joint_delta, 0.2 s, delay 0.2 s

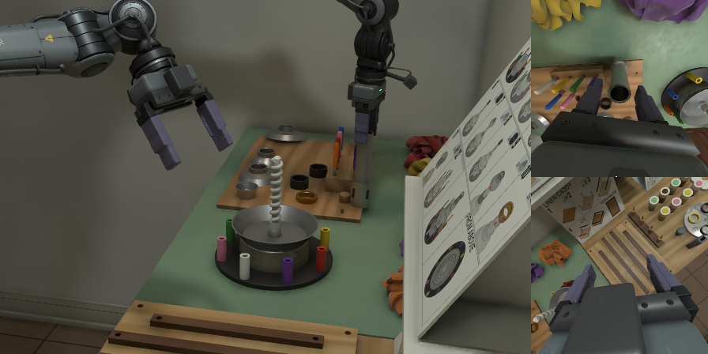R joints -18 58 -23 143 23 -88 61, 371 -336 1197, 56 -32 -77, -50 -86 0, 94. L joints 72 24 -100 47 -66 0 -81, 593 279 1029, 0 0 -100, -26 -97 0, 58. Torso joints 772. Camera 635 -1253 1561, -16 91 -39, 98 19 2

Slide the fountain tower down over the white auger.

R499500500500501500499500 L483481492463520508486500
